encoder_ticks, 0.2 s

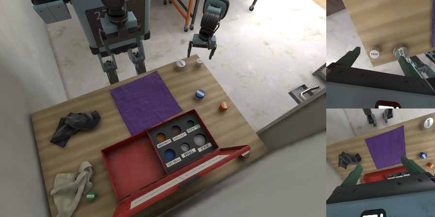R joints 159 9 -129 119 -35 53 -112, 298 -45 1162, -1 0 -100, 0 100 0, 110. L joints 22 80 -33 132 69 -78 18, 292 363 934, 7 -4 -100, -49 -87 0, 110. Torso joints 514. Base. Camera 837 -153 1690, -39 23 -89, 42 91 5
3854,2149,579,3404,1646,2656,777,110,2299,2956,1677,3550,2828,1157,2258,110,514,0,0,2048

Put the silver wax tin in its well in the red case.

3857,2150,580,3405,1646,2657,778,110,2343,2901,1620,3600,2771,1161,2249,110,513,0,0,2048
